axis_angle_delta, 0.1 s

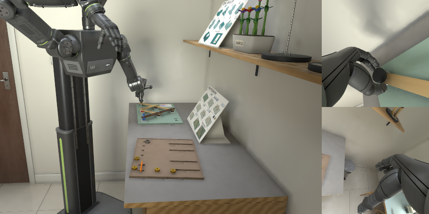R 454 -305 581, 0 0 -100, 100 0 0, 81, tips 13 -10 103, 18 89 104, 3 90 105, -11 90 102, -24 88 86. L -84 697 60, 1 0 -100, 71 -71 1, 39, tips 13 -14 104, 20 -66 105, 5 -65 106, -8 -34 52, -18 -34 48. Base. Camera 1067 -1019 657, -46 83 -30, 87 50 3

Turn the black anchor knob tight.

right position: 0.0 0.0 0.0; rotation: 0.24 0.97 0.04 0.1
left position: 0.1 0.0 0.2; rotation: -0.01 0.02 1.00 34.0; gripper: 3.9; thumb: 0.0 0.0 0.0; index: 0.0 0.0 0.0; middle: 0.0 0.0 0.0; ring: 0.0 0.0 0.2; little: 0.1 0.0 0.0
base: 0.0 0.0 0.0
